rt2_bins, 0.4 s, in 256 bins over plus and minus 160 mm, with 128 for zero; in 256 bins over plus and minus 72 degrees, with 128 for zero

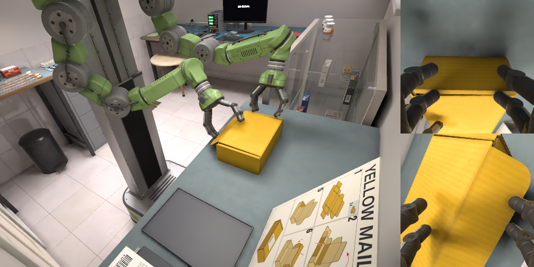R 513 -17 74, 71 -22 -67, -68 -47 -56, 95, tips 19 -55 147, 18 57 146, -18 57 147, -18 -55 147. L 602 130 81, 0 -39 -92, 100 0 0, 69, tips 18 42 147, 18 -42 147, -18 -43 146, -18 43 146. Base. Camera 818 -584 544, -48 63 -61, 83 54 -10

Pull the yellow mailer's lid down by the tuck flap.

0 132 126 136 128 116 126 175 128 144 127 128 105 126 128 105 126 128 151 127 128 128 128 128 128 128 115 128 128 128 128 128 128 128 128 128 128 129 128 128 128 128
